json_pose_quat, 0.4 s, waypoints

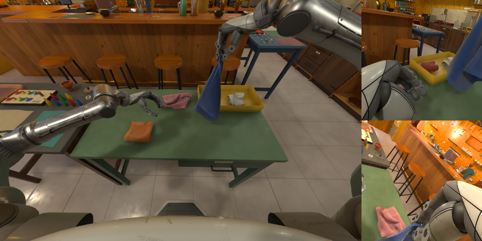R 614 -154 1216, 16 11 -98, 73 65 19, 0, tips 17 40 135, 25 56 136, 7 56 136, -11 51 132. L 563 112 984, -21 -66 -72, -92 38 -8, 47, tips 14 -20 134, 25 -83 135, 7 -84 135, -11 -85 131. Base. Head 0 50. Camera 132 0 1414, 64 0 -77, 0 -100 0
{"right": {"position": [0.614, -0.154, 1.216], "rotation": [0.050, 0.407, 0.908, 0.083], "gripper": 0.000, "thumb": [0.017, 0.040, 0.135], "index": [0.025, 0.056, 0.136], "middle": [0.007, 0.056, 0.136], "ring": [-0.011, 0.051, 0.132]}, "left": {"position": [0.563, 0.112, 0.984], "rotation": [0.290, 0.504, -0.778, 0.239], "gripper": 0.047, "thumb": [0.014, -0.020, 0.134], "index": [0.025, -0.083, 0.135], "middle": [0.007, -0.084, 0.135], "ring": [-0.011, -0.085, 0.131]}, "base": [0.000, 0.000, 0.000], "head": [-0.002, 0.871]}

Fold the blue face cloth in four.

{"right": {"position": [0.615, -0.157, 1.216], "rotation": [0.036, 0.324, 0.942, 0.080], "thumb": [0.020, 0.062, 0.127], "index": [0.022, 0.042, 0.131], "middle": [0.006, 0.049, 0.133], "ring": [-0.011, 0.052, 0.132]}, "left": {"position": [0.569, 0.097, 0.986], "rotation": [0.325, 0.513, -0.750, 0.262], "gripper": 0.042, "thumb": [0.014, -0.023, 0.134], "index": [0.025, -0.081, 0.135], "middle": [0.007, -0.081, 0.135], "ring": [-0.011, -0.082, 0.131]}}
